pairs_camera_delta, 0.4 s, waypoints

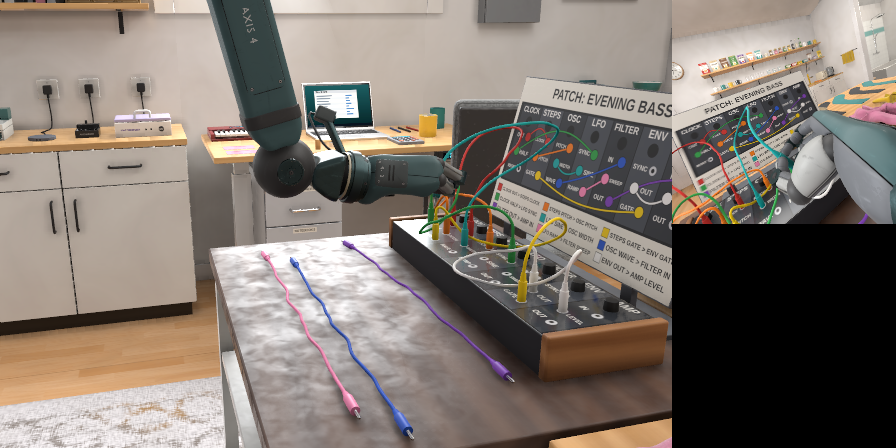R 146 -51 919, 55 17 82, 83 -1 -55, 0, tips 18 37 105, 19 55 107, 7 45 63. Camera 1188, -1 -96 -28

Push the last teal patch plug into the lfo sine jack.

position x=+72 y=+20 z=+32 rotation rx=+14.5 ry=+2.3 rz=-3.6 thumb thumb_x=+0 thumb_y=+8 thumb_z=-4 index index_x=+2 index_y=-10 index_z=-6 middle middle_x=+0 middle_y=+0 middle_z=+0
